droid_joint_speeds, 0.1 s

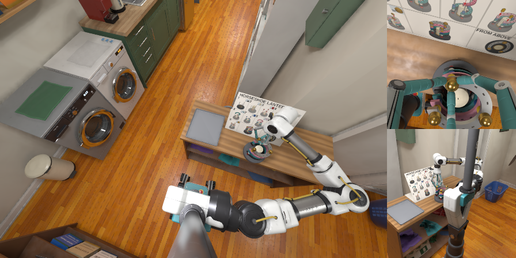R joints 95 70 -86 124 95 -95 168, 479 -325 147, 0 0 -100, -39 -92 0, 21, tips 0 -16 199, 15 8 199, -15 8 199. Torso joints 366. Base. Camera 61 4 1009, 40 11 -91, 25 -97 -1

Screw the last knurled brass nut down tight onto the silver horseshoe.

[0.01, -0.02, -0.04, -0.02, 0.00, 0.01, -0.18, 0.97, 0.000, 0.000, 0.000, 0.000, 0.000, 0.000, 0.000, 0.000, 0.000, 0.003, 0.000, 0.000, 0.00]
